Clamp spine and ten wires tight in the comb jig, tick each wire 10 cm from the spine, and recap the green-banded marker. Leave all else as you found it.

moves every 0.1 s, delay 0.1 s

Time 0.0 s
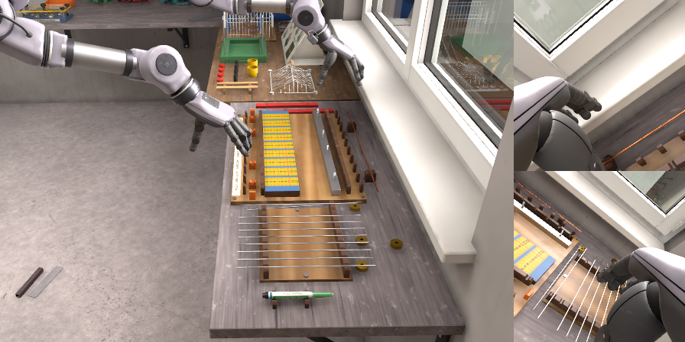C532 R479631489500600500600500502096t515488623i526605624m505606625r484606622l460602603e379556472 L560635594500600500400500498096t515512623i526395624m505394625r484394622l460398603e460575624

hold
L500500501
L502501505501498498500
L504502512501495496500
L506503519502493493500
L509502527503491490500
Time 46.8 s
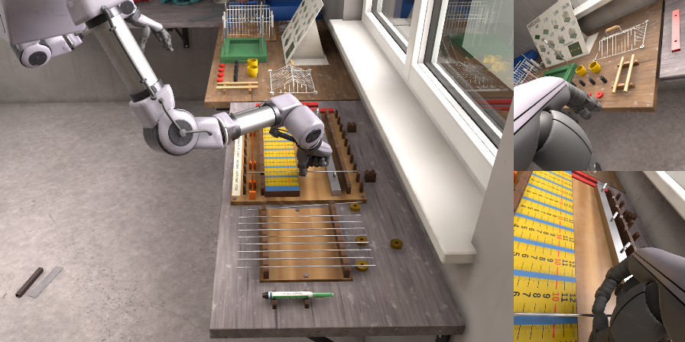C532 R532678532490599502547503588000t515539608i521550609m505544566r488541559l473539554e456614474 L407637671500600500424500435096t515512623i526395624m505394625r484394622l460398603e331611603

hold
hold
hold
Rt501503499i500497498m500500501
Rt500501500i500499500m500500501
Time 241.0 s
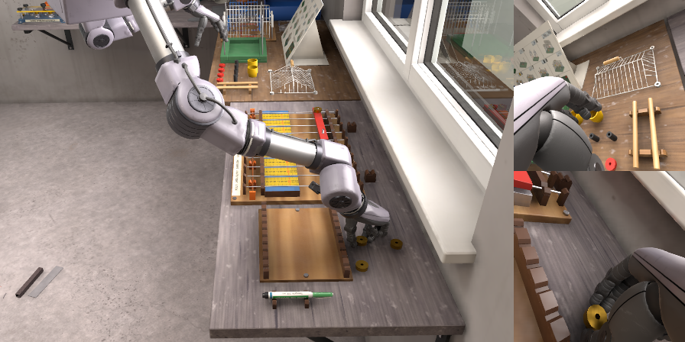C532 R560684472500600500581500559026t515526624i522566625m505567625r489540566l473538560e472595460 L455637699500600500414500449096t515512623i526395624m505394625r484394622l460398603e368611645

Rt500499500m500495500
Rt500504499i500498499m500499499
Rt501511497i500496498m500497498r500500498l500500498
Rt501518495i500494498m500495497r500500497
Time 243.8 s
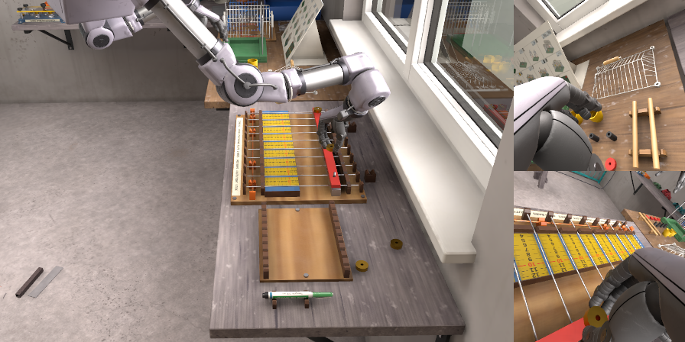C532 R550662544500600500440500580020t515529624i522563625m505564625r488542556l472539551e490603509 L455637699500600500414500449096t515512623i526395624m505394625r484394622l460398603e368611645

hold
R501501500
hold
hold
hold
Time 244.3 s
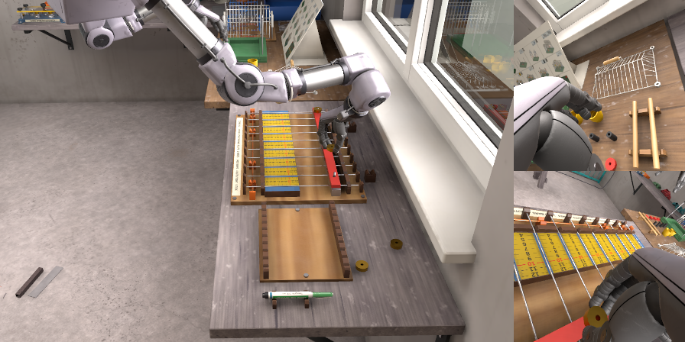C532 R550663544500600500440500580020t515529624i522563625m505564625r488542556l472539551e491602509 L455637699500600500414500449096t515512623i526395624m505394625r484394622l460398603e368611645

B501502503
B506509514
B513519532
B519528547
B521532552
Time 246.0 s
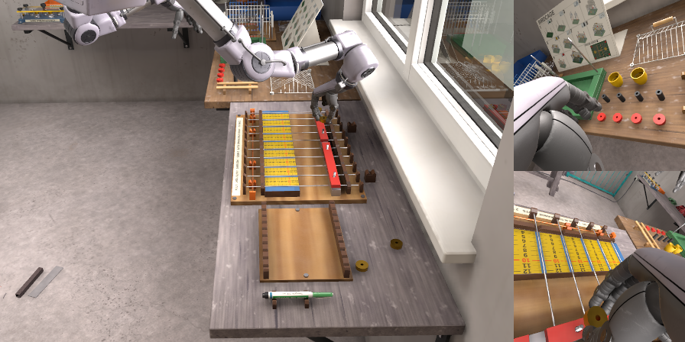C532 R549663589500600500427500568020t515529624i522563625m505564625r488542556l472540551e497602544 L428636725500600500424500435096t515512623i526395624m505394625r484394622l460398603e352611656

R500505500
R500509500
R500507500
R500502500
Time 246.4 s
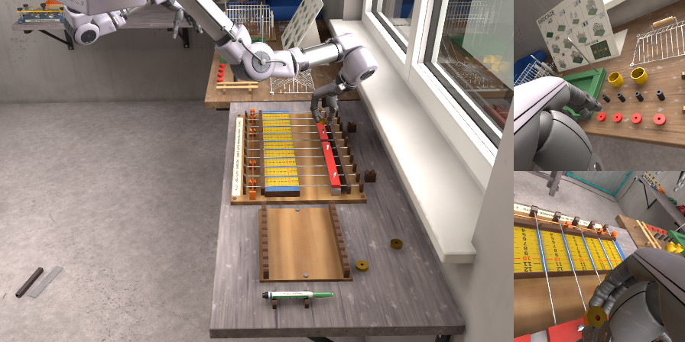C532 R549665589500600500427500568020t516529624i522563625m505564625r488543556l472540550e497602545 L428637725500600500424500434096t515512623i526395624m505394625r484394622l460398603e352611656

hold
hold
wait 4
R501500499
hold
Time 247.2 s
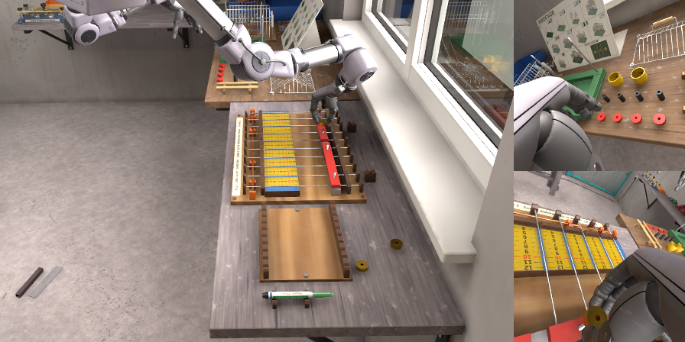C532 R549665589500600500427500568020t516529624i522563625m505564625r488543556l472540550e497602545 L428637725500600500424500434096t515512623i526395624m505394625r484394622l460398603e352611656

R500499500
hold
R500501500
R500504500500500501500
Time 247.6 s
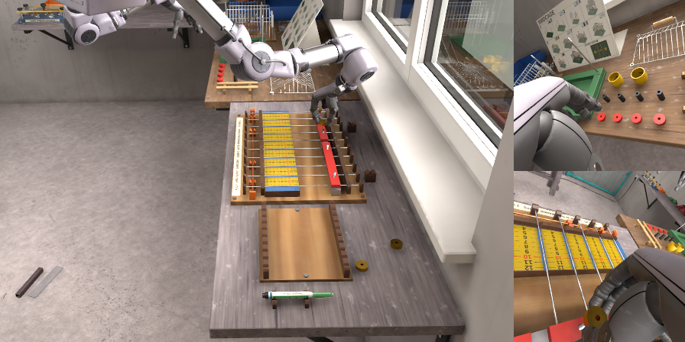C532 R549665589500600500427500568020t516529624i522563625m505564625r488543556l472540550e497602545 L428637725500600500424500435096t515512623i526395624m505394625r484394622l460398603e352611656

R500505500
R500506499499500501500
R500506499
R501505500
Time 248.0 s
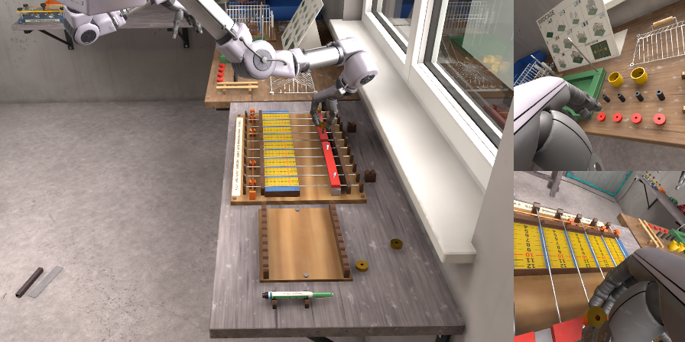C532 R549668588499600499427500568020t516529624i522563625m505564625r488543556l472540550e498601546 L428637725500600500424500434096t515512623i526395624m505394625r484394622l460398603e352611656

R501505501
R500506500
R500506499
R500505499
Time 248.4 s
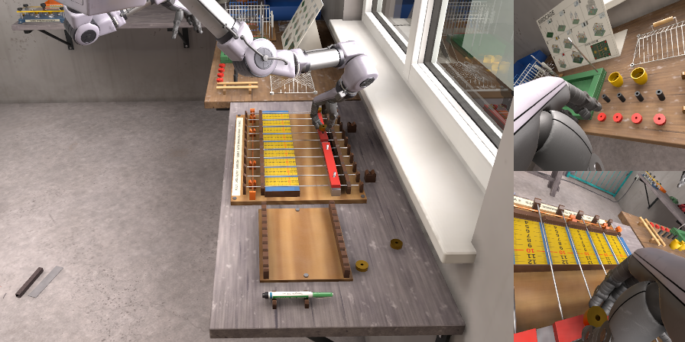C532 R549670588499600499427500568020t516529624i522563625m505564625r488543556l472540550e498601548 L428636725500600500424500434096t515512623i526395624m505394625r484394622l460398603e352611656

hold
R500501500
hold
hold
R501500500501503499500t500513497m500493498
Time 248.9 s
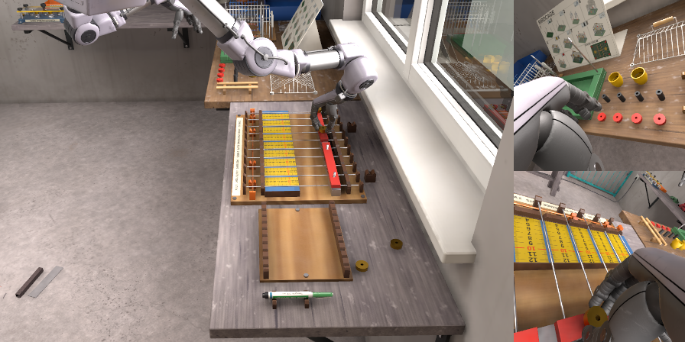C532 R549671589499600499427500568019t516529624i522563625m505564625r488543556l472540550e499600548 L428636725500600500424500434096t515512623i526395624m505394625r484394622l460398603e352611656

R501501500501507499500t500512497m500494498
R501501500501517499500t500511497i500493498
R501501500500527499500t501510497i500494498m500495498
R501501499500539499500t501509498
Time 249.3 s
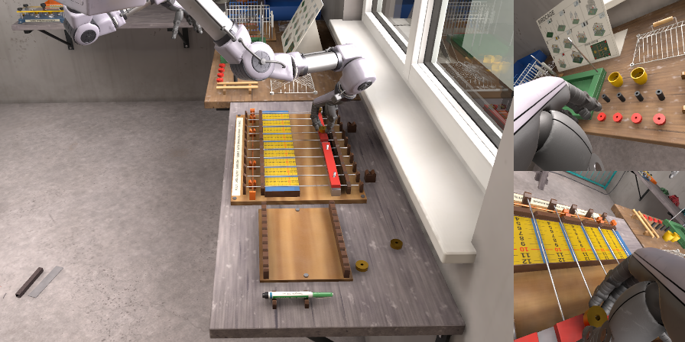C532 R549671589500600500436500577020t515529624i522563625m505564625r488543556l472540550e496603544 L428636725500600500424500435096t515512623i526395624m505394625r484394622l460398603e352611656

R501501499500550500500t500508498i500495498
R501501499500554500500t500509498i500494498
R501501499500555499500t500510497i500493498m500494498
R501501499501556499500t501512497i499492498m500493498
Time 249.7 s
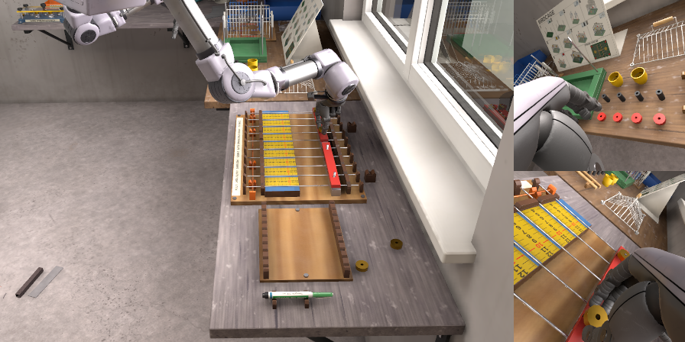C532 R549671589499600499498501600020t515529624i522564625m505564625r488543556l472540550e482611528 L428637725500600500424500434096t515512623i526395624m505394625r484394622l460398603e352611657

R501501499501555499500t501513497
R501501499500556499500i499491498
R500501498499556499500i499492498
R500501498499555499500t500512497m500494498
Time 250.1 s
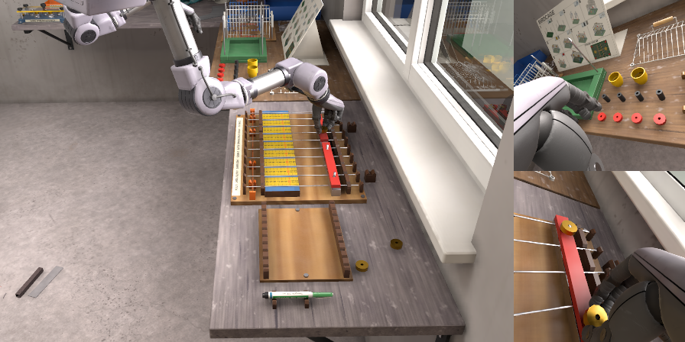C532 R549671589499600500572500569020t516529624i522563625m505564625r488543556l472540550e464618530 L428636725500600500424500434096t515512623i526395624m505394625r484394622l460398603e352611656

R500501498499555499500t500510497i500493498m500495498
R500502498499555500500t499508498i500494499
R500502498499556500500t499507498m500496498
R499501498498556500500i500495499m500497499
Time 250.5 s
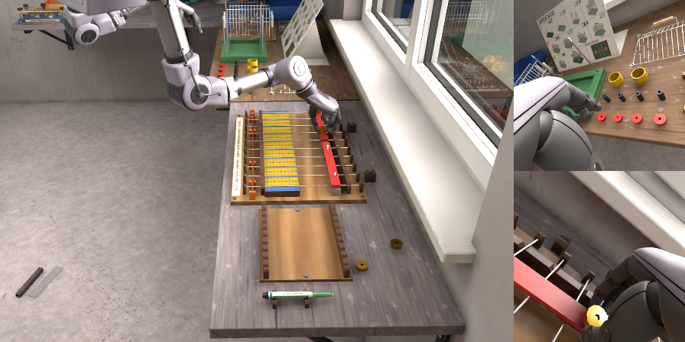C532 R550671589499600501600501496020t516529624i522563625m505564625r488543556l472540550e456620546 L428636725500600500424500434096t515512623i526395624m505394625r484394622l460398603e352611656

R499501498498555500500t500507498
R499501498499555500500l500500501
R498501498499555500500i500496499r500500501
R498501499499555501500t500508498
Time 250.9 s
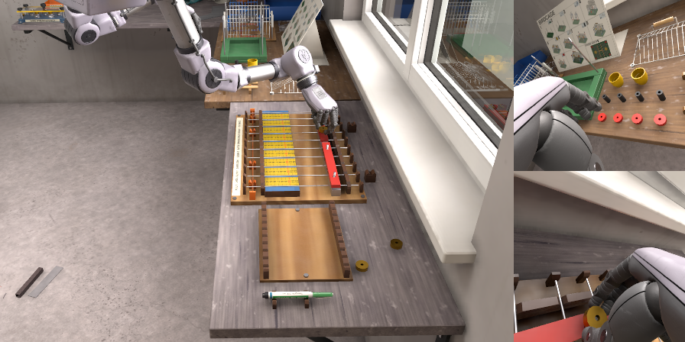C532 R550671589500600501565501424021t515528624i522563626m505564625r488543556l472540550e465614562 L428636725500600500424500434096t515512623i526395624m505394625r484394622l460398603e352611656

R499501499500554501500t500509498i500495498
R499501499500553501500t500510498m500496499r500500499
R499501500499550501500t501510498
R498500500499532501500t501511497m500495498
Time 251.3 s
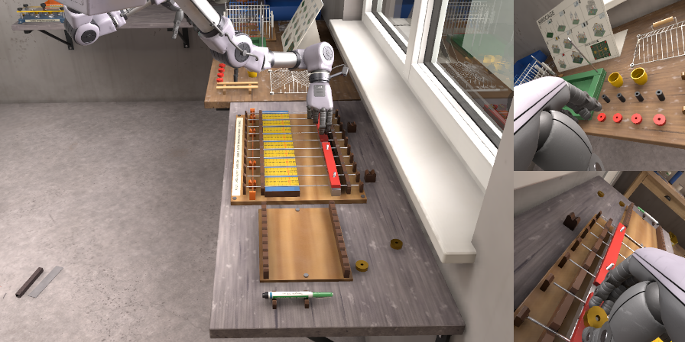C532 R550671589500600501489501401020t514528624i522562625m505564625r488543557l472540551e485600575 L428637725500600500424500435096t515512623i526395624m505394625r484394622l460398603e352611656

R498500500500513501500i500494498
hold
hold
R499500500t501513497
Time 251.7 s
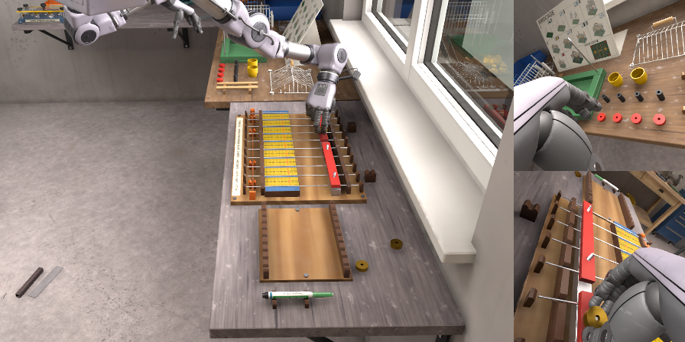C532 R550671589500600500461500408020t515528624i522563625m505564625r488543556l472540551e493591579 L428637725500600500424500435096t515512623i526395624m505394625r484394622l460398603e352611656

R499500500500500500500
hold
hold
R499501500500496500500t501511497
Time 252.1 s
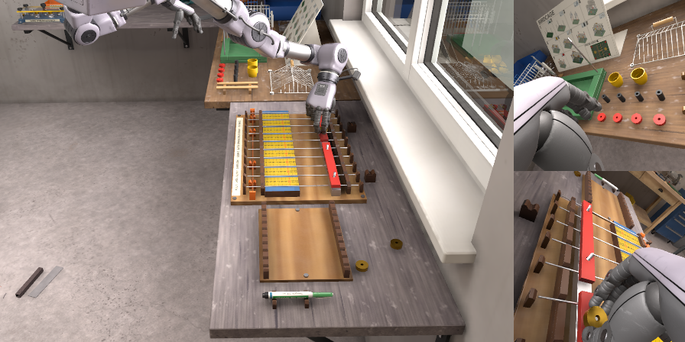C532 R550671589500600500460500408020t515528624i522563625m505564625r488543556l472540551e494591579 L428636725500600500424500434096t515512623i526395624m505394625r484394622l460398603e352611656

R499501500500492500500t501505499i500497499m500498499
R498501500500483500500t500499500i500501500m500501500
R499501500500472500500
R499501500500459500500t499499500i500501500m500501500
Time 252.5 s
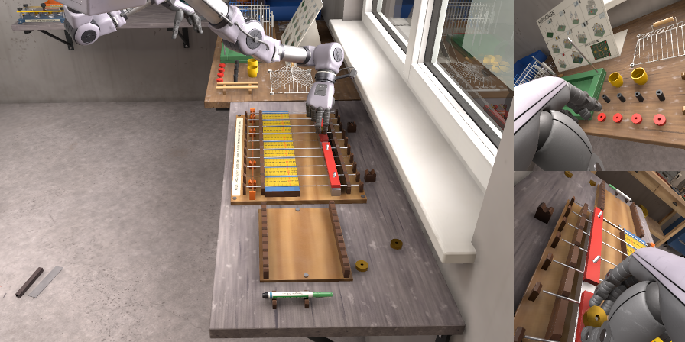C532 R550671589500600500477500403022t516527624i522564625m505565625r488543556l472540551e490595578 L428636725500600500424500435096t515512623i526395624m505394625r484394622l460398603e352611656

R499501499500450499500t499499500m500501500
R498501499500446499500t499499500i500501500m500502500
R499500499500446499500i500501500
R500500500500446499500
